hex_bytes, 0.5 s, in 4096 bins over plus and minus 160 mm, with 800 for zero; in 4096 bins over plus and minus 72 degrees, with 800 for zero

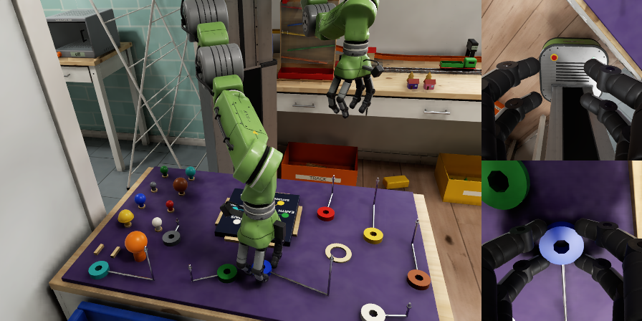R 10 602 559, 0 100 0, 52 0 85, 24, tips 19 -20 146, 18 19 146, -18 20 146, -18 -20 146. L 270 421 937, 0 100 0, -88 0 -47, 38, tips 18 27 147, 18 -27 147, -18 -27 147, -18 27 147. Base. Camera 1408, -3 52 85, 100 6 0

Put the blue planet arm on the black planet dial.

84B87C5FF7FE800848EFD8008008008008008008008137FE800800800800800800800800800B04800800800800800800800800800800800800800800800
